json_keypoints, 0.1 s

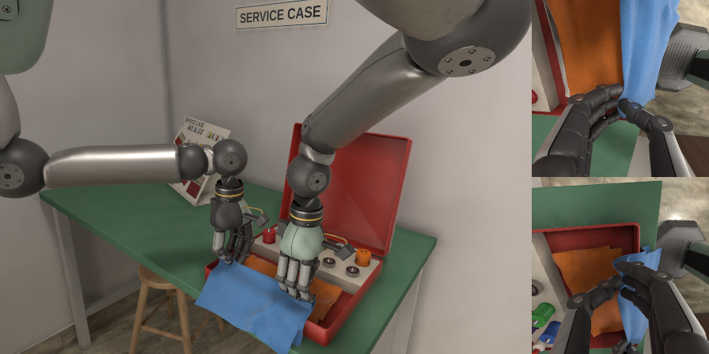R 477 -138 74, 0 -1 -100, -100 -10 0, 0, tips 0 -6 143, 23 5 145, 0 11 146, -23 6 145. L 458 44 74, 2 0 -100, -100 -9 -2, 0, tips 0 6 143, 23 -6 145, 0 -11 147, -23 -5 145. Base. Camera 20 -442 481, 71 63 -31, 67 -74 2
{"right": {"points": [477.6, -136.9, 194.0, 487.3, -137.0, 74.0, 467.4, -138.9, 74.1], "thumb": [0.0, -6.5, 143.0], "index": [23.0, 4.8, 144.8], "middle": [0.0, 10.7, 146.3], "ring": [-23.0, 6.0, 144.9]}, "left": {"points": [455.8, 44.1, 194.2, 447.9, 43.6, 74.0, 467.8, 45.3, 74.4], "thumb": [0.0, 5.8, 143.1], "index": [23.0, -5.8, 145.4], "middle": [0.0, -11.3, 146.7], "ring": [-23.0, -5.5, 145.0]}, "base": [0.0, 0.0, 0.000]}

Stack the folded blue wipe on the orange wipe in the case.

{"right": {"points": [496.5, -135.4, 186.0, 506.5, -135.4, 66.0, 486.6, -137.3, 66.0], "thumb": [0.0, -3.1, 141.7], "index": [23.0, 5.0, 144.4], "middle": [0.0, 6.5, 145.0], "ring": [-23.0, 6.1, 145.0]}, "left": {"points": [474.8, 45.5, 186.3, 466.9, 45.2, 66.2, 486.9, 46.9, 66.5], "thumb": [0.0, 1.6, 141.0], "index": [23.0, -5.9, 145.4], "middle": [0.0, -5.2, 144.6], "ring": [-23.0, -6.2, 145.1]}}
